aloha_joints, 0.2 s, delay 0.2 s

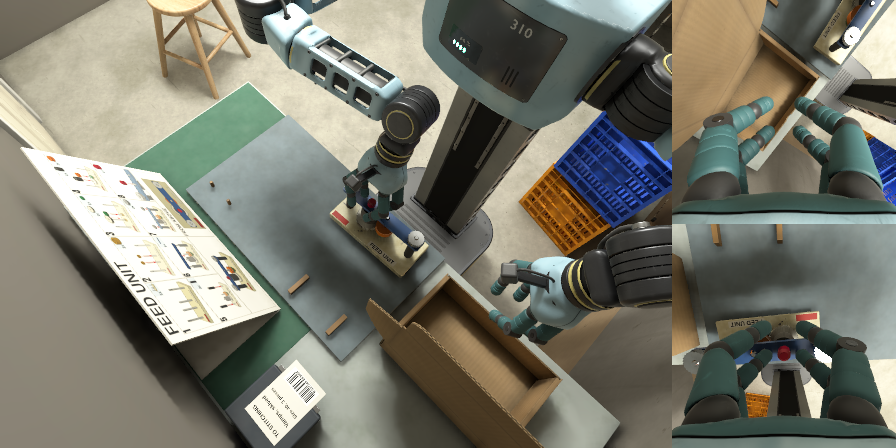R joints 85 19 -93 118 -113 92 11, 383 6 128, 29 -1 -96, -3 -100 0, 24, tips 19 -20 131, 19 20 131, -19 21 131, -19 -22 132. L joints 100 85 -83 124 -76 89 -104, 396 292 247, 13 -20 -97, -82 -57 1, 21, tips 19 18 131, 19 -19 131, -19 -18 131, -19 18 131. Torso joints 741. Base. Camera 673 217 847, -28 -28 -92, -73 69 1
[1.743, 1.481, -1.455, 2.170, -1.330, 1.560, -1.812, 0.19, 0.019, 0.018, 0.131, 0.019, -0.019, 0.131, -0.019, -0.018, 0.131, -0.019, 0.018, 0.131, 1.485, 0.326, -1.622, 2.057, -1.973, 1.600, 0.196, 0.22, 0.019, -0.020, 0.131, 0.019, 0.020, 0.131, -0.019, 0.021, 0.131, -0.019, -0.022, 0.132, 0.741, 0.000, 0.000, 0.000]

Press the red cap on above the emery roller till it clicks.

[1.743, 1.481, -1.455, 2.170, -1.330, 1.560, -1.813, 0.18, 0.019, 0.018, 0.131, 0.019, -0.018, 0.131, -0.019, -0.019, 0.131, -0.019, 0.018, 0.131, 1.514, 0.327, -1.583, 2.064, -1.926, 1.630, 0.189, 0.11, 0.019, -0.013, 0.131, 0.019, 0.013, 0.131, -0.019, 0.013, 0.131, -0.019, -0.014, 0.132, 0.741, 0.000, 0.000, 0.000]
